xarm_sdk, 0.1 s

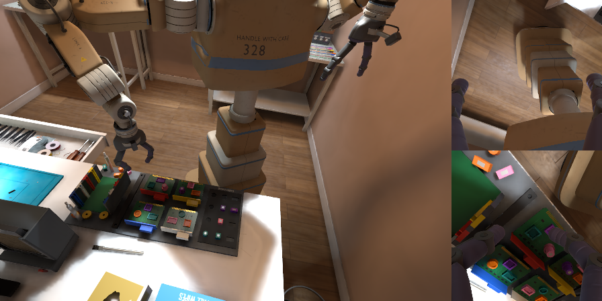R 169 -482 112, 0 1 -100, -26 96 1, 48, tips 0 -32 146, 0 32 146. L 281 144 438, 0 0 -100, 0 -100 0, 126, tips 0 75 146, 0 -74 147. Base. Camera 682 -431 689, -61 33 -72, 38 92 11
right.set_servo_cartesian([169.1, -482.3, 111.7, 179.5, 0.4, -164.6])
right.set_gripper_position(324)
right.move_thumb(0.0, -32.5, 145.6)
right.move_index(0.0, 32.1, 146.2)
left.set_servo_cartesian([280.7, 143.7, 438.1, -179.8, 0.2, 0.0])
left.set_gripper_position(850)
left.move_thumb(0.0, 74.6, 146.0)
left.move_index(0.0, -74.0, 146.6)
base.move(0.0, 0.0, 0.0)

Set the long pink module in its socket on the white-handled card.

right.set_servo_cartesian([136.5, -517.0, 110.4, 180.0, 0.0, -148.7])
right.set_gripper_position(325)
right.move_thumb(0.0, -33.1, 145.6)
right.move_index(0.0, 32.2, 146.2)
left.set_servo_cartesian([280.8, 144.0, 438.1, -179.8, 0.1, 0.0])
base.move(0.1, 0.1, 0.0)
